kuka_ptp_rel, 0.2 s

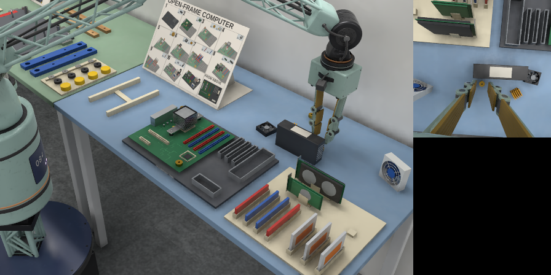R joints 2 58 57 0 65 -45, 1050 -39 858, 0 0 -100, -67 74 0, 36. Torso joints 20. Base. Camera 700 -1223 1744, 0 79 -61, 100 1 1

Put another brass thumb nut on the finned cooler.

PTP_REL {A1 0.00, A2 0.64, A3 0.58, A4 0.00, A5 -1.22, A6 -0.01}
